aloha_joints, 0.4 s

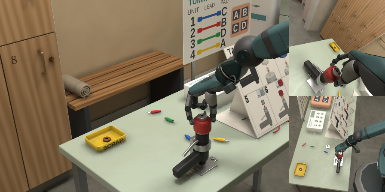R joints -20 -5 126 22 0, 473 164 157, 0 0 -100, 94 33 0, 14, tips -5 26 125, 35 66 125, 6 44 70. Torso joints 488. Camera -244 815 704, 75 -49 -44, -57 -82 -5
[-0.343, -0.091, 2.196, 0.390, 0.003, 0.15, -0.005, 0.026, 0.125, 0.035, 0.066, 0.125, 0.006, 0.044, 0.070, 0.488]

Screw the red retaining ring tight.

[-0.344, -0.092, 2.197, 0.390, 0.003, 0.05, 0.010, 0.031, 0.124, 0.024, 0.060, 0.122, 0.006, 0.044, 0.070, 0.488]
